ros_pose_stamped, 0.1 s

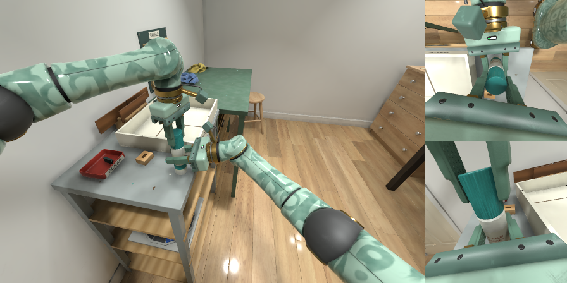R 616 195 71, -2 98 -19, 100 2 1, 39. L 616 173 145, 0 0 -100, -96 30 0, 38. Base. Camera 218 12 442, 79 11 -60, 13 -99 0
right_pose: {position: {x: 0.6158, y: 0.1948, z: 0.0712}, orientation: {x: -0.538, y: -0.553, z: -0.448, w: 0.453}}
right_gripper: {position: 0.0388}
left_pose: {position: {x: 0.6157, y: 0.1725, z: 0.1447}, orientation: {x: 0.593, y: -0.805, z: 0.000, w: 0.001}}
left_gripper: {position: 0.0377}
base: {forward: 0.0000, left: 0.0000, turn_left: 0.000}

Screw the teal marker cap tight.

right_pose: {position: {x: 0.6158, y: 0.1951, z: 0.0711}, orientation: {x: -0.537, y: -0.554, z: -0.447, w: 0.453}}
right_gripper: {position: 0.0238}
left_pose: {position: {x: 0.6164, y: 0.1726, z: 0.1450}, orientation: {x: 0.377, y: -0.926, z: 0.000, w: 0.002}}
left_gripper: {position: 0.0278}
base: {forward: 0.0001, left: -0.0001, turn_left: 0.000}
